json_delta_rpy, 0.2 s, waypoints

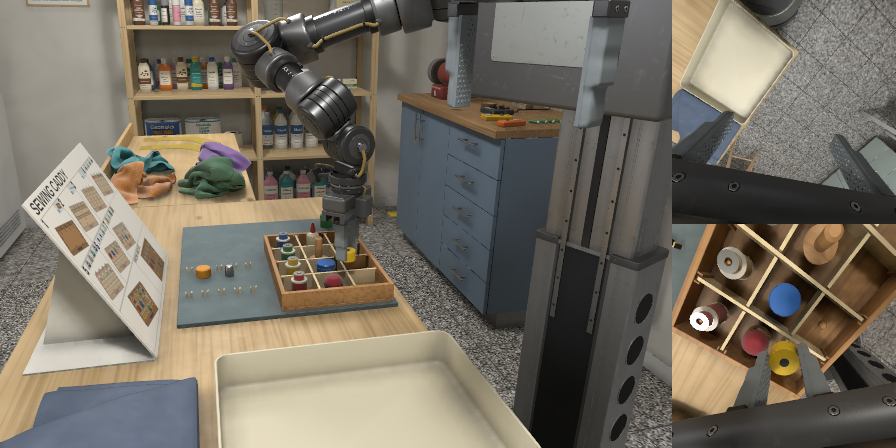R 300 -271 89, 0 0 -100, -91 -40 0, 31. L 538 245 446, 0 0 -100, 0 100 0, 110. Base. Camera 928 524 505, -57 -75 -34, -80 60 1

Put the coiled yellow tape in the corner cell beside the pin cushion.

{"right": {"position": {"x": -17.0, "y": 31.1, "z": -12.1}, "rotation": {"roll": 0.0, "pitch": 0.2, "yaw": 0.0}, "grip": 0.00}, "left": {"position": {"x": 0.0, "y": 0.1, "z": -0.1}}, "base": {"forward": 0.0, "left": -0.1, "turn_left": 0.0}}
